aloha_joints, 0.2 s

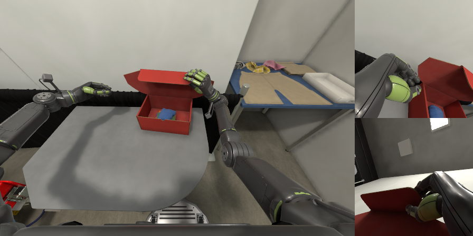R joints 48 -1 5 46 128 -87 -127, 606 -42 1070, 44 88 19, -50 6 87, 11, tips 15 34 125, 20 59 126, 4 60 126, -13 60 122, -28 62 109. L joints 50 63 -47 69 143 -43 5, 603 350 1011, 18 -95 -27, -98 -19 1, 3, tips 15 -38 124, 21 -57 125, 4 -56 125, -12 -57 121, -28 -59 109. Torso joints 394. Base. Head 0 48. Camera 101 2 1361, 67 0 -74, 0 -100 0
[0.875, 1.096, -0.822, 1.203, 2.503, -0.747, 0.079, 0.04, 0.015, -0.038, 0.124, 0.021, -0.057, 0.125, 0.004, -0.056, 0.125, -0.012, -0.057, 0.121, -0.028, -0.059, 0.109, 0.833, -0.017, 0.083, 0.798, 2.241, -1.515, -2.222, 0.11, 0.015, 0.034, 0.125, 0.020, 0.059, 0.126, 0.004, 0.060, 0.126, -0.013, 0.060, 0.122, -0.028, 0.062, 0.109, 0.394, 0.000, 0.000, 0.000, -0.001, 0.837]

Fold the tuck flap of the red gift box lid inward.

[0.875, 1.096, -0.823, 1.203, 2.502, -0.746, 0.080, 0.04, 0.015, -0.037, 0.124, 0.021, -0.056, 0.125, 0.004, -0.056, 0.125, -0.012, -0.058, 0.121, -0.028, -0.059, 0.109, 0.830, -0.015, 0.082, 0.818, 2.236, -1.475, -2.163, 0.12, 0.015, 0.030, 0.125, 0.021, 0.056, 0.123, 0.004, 0.063, 0.126, -0.013, 0.064, 0.122, -0.028, 0.066, 0.109, 0.394, 0.000, 0.000, 0.000, -0.001, 0.837]
